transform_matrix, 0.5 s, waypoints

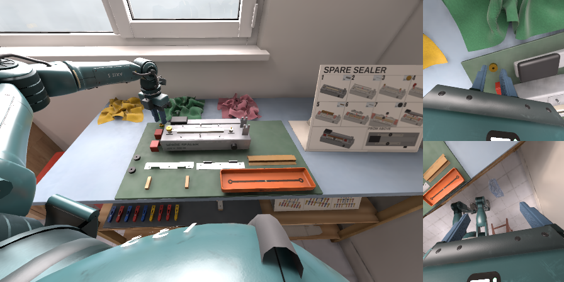R 337 -341 305, 0 1 -100, 0 -100 -1, 110. L 537 394 45, 0 0 -100, -18 -98 0, 29. Base. Head 18 45. Camera 107 25 439, 67 22 -71, 31 -95 0
right matrix: 1.000 0.000 -0.001 0.337 0.000 -1.000 0.006 -0.341 -0.001 -0.006 -1.000 0.305; gripper: 0.110
left matrix: 0.984 -0.176 0.004 0.537 -0.176 -0.984 0.000 0.394 0.004 -0.001 -1.000 0.045; gripper: 0.029
base: 0.000 0.000 0.000
head: 0.313 0.784

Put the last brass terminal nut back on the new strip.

left matrix: 0.984 -0.177 0.004 0.537 -0.177 -0.984 0.000 0.394 0.004 -0.001 -1.000 0.027
head: 0.312 0.783
